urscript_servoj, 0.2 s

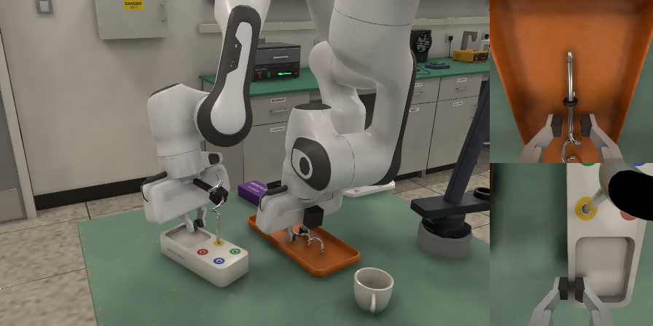R joints 13 24 11 136 25 25 -122, 494 -141 49, -14 22 -97, 83 55 0, 8. L joints 46 31 13 135 -28 10 12, 282 -100 19, 3 -10 -99, -95 -30 0, 22. Camera 580 640 477, -22 -91 -35, -97 24 -1
servoj([0.2316, 0.4151, 0.1989, 2.3754, 0.4294, 0.4369, -2.1356]) # right
rq_move(230) # right
servoj([0.8109, 0.5395, 0.2253, 2.3521, -0.4835, 0.1831, 0.2095]) # left
rq_move(184) # left

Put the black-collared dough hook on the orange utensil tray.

servoj([0.2312, 0.4124, 0.1991, 2.3760, 0.4293, 0.4388, -2.1351]) # right
rq_move(186) # right
servoj([0.8104, 0.5392, 0.2259, 2.3521, -0.4832, 0.1840, 0.2093]) # left
rq_move(181) # left
